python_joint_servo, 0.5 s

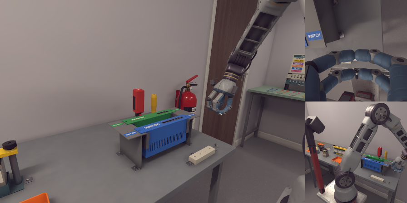R joints 41 23 111 24 55 42, 701 -246 141, 13 33 -94, -12 -93 -34, 0, tips 18 -8 130, 18 5 130, -18 11 131, -18 -10 131. Torso joints 379. Base. Camera 336 412 377, 74 -61 -27, -63 -78 3
arm.servo_j([0.719, 0.408, 1.944, 0.416, 0.962, 0.727])
arm.gripper.move(0.000)
arm.move_thumb(0.018, -0.008, 0.130)
arm.move_index(0.018, 0.005, 0.130)
arm.move_middle(-0.018, 0.011, 0.131)
arm.move_ring(-0.018, -0.010, 0.131)
torso.move(0.379)
base.move(0.000, 0.000, 0.000)

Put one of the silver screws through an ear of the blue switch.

arm.servo_j([0.752, 0.490, 1.767, 0.575, 1.396, 0.147])
arm.move_index(0.018, 0.003, 0.128)
arm.move_middle(-0.018, 0.007, 0.129)
arm.move_ring(-0.018, -0.006, 0.129)
